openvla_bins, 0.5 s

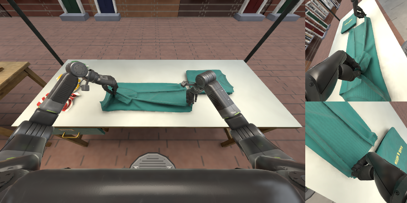R 248 11 688, 5 88 48, -7 -47 88, 0, tips 15 38 126, 23 53 126, 5 52 126, -12 47 122, -27 49 109. L -248 -58 644, -2 55 83, -93 30 -23, 0, tips 14 -37 125, 22 -52 126, 2 -50 125, -13 -47 122, -28 -49 109. Base. Head 0 54. Camera 1434, 0 -58 -81

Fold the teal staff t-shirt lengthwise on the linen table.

128 119 146 106 127 124 0 128 128 128 128 128 128 128 128 128 128 128 128 128 128 128 128 105 172 112 123 119 1 128 128 128 128 128 128 128 128 128 128 128 128 128 128 128 128 128 128 128 128
